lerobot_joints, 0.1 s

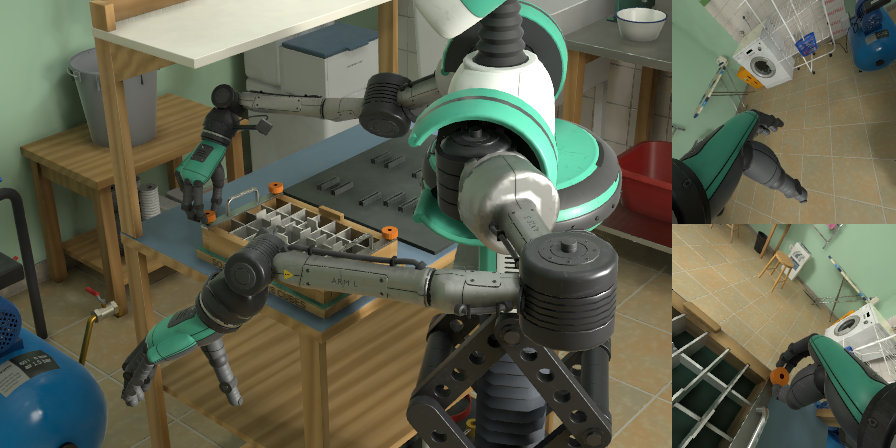R joints 52 30 -25 43 74 -79 -78, 585 -313 901, 0 0 -100, 39 92 1, 23, tips 14 27 124, 23 65 125, 6 64 125, -10 43 56, -22 42 51. L joints 88 119 -89 129 82 -51 13, 336 449 1069, 0 0 -100, -100 0 0, 96, tips 15 12 123, 21 -106 124, 4 -106 125, -13 -107 122, -28 -104 102. Torso joints 349. Base. Camera -84 1411 1833, 21 -86 -47, -98 -22 -3
{"right_j1.pos": 51.8, "right_j2.pos": 30.4, "right_j3.pos": -24.7, "right_j4.pos": 43.3, "right_j5.pos": 74.4, "right_j6.pos": -79.3, "right_j7.pos": -78.1, "right_grip.pos": 24, "right_thumb_x.pos": 14.1, "right_thumb_y.pos": 26.6, "right_thumb_z.pos": 124.2, "right_index_x.pos": 23.4, "right_index_y.pos": 64.7, "right_index_z.pos": 125.2, "right_middle_x.pos": 5.9, "right_middle_y.pos": 64.1, "right_middle_z.pos": 125.3, "right_ring_x.pos": -10.0, "right_ring_y.pos": 43.0, "right_ring_z.pos": 55.8, "right_little_x.pos": -21.9, "right_little_y.pos": 41.9, "right_little_z.pos": 51.2, "left_j1.pos": 88.4, "left_j2.pos": 119.3, "left_j3.pos": -89.1, "left_j4.pos": 129.0, "left_j5.pos": 82.4, "left_j6.pos": -50.5, "left_j7.pos": 12.6, "left_grip.pos": 100, "left_thumb_x.pos": 15.1, "left_thumb_y.pos": 12.0, "left_thumb_z.pos": 123.1, "left_index_x.pos": 21.1, "left_index_y.pos": -105.7, "left_index_z.pos": 124.2, "left_middle_x.pos": 4.0, "left_middle_y.pos": -106.2, "left_middle_z.pos": 125.3, "left_ring_x.pos": -12.5, "left_ring_y.pos": -106.9, "left_ring_z.pos": 121.5, "left_little_x.pos": -28.1, "left_little_y.pos": -104.4, "left_little_z.pos": 102.2, "t1.pos": 349.2, "forward.pos": 0.0, "left.pos": 0.0, "turn_left.pos": 0.0}

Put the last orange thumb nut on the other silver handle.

{"right_j1.pos": 51.8, "right_j2.pos": 30.2, "right_j3.pos": -24.7, "right_j4.pos": 42.8, "right_j5.pos": 74.4, "right_j6.pos": -79.1, "right_j7.pos": -78.5, "right_grip.pos": 8, "right_thumb_x.pos": 13.9, "right_thumb_y.pos": 37.6, "right_thumb_z.pos": 122.0, "right_index_x.pos": 22.7, "right_index_y.pos": 60.0, "right_index_z.pos": 124.0, "right_middle_x.pos": 5.6, "right_middle_y.pos": 58.7, "right_middle_z.pos": 123.4, "right_ring_x.pos": -10.1, "right_ring_y.pos": 43.3, "right_ring_z.pos": 55.6, "right_little_x.pos": -21.6, "right_little_y.pos": 41.9, "right_little_z.pos": 51.2, "left_j1.pos": 88.4, "left_j2.pos": 119.3, "left_j3.pos": -89.1, "left_j4.pos": 129.0, "left_j5.pos": 82.4, "left_j6.pos": -50.5, "left_j7.pos": 12.6, "left_grip.pos": 100, "left_thumb_x.pos": 15.1, "left_thumb_y.pos": 12.0, "left_thumb_z.pos": 123.1, "left_index_x.pos": 21.1, "left_index_y.pos": -105.7, "left_index_z.pos": 124.2, "left_middle_x.pos": 4.0, "left_middle_y.pos": -106.2, "left_middle_z.pos": 125.3, "left_ring_x.pos": -12.5, "left_ring_y.pos": -106.9, "left_ring_z.pos": 121.5, "left_little_x.pos": -28.1, "left_little_y.pos": -104.4, "left_little_z.pos": 102.2, "t1.pos": 349.2, "forward.pos": 0.0, "left.pos": 0.0, "turn_left.pos": 0.0}
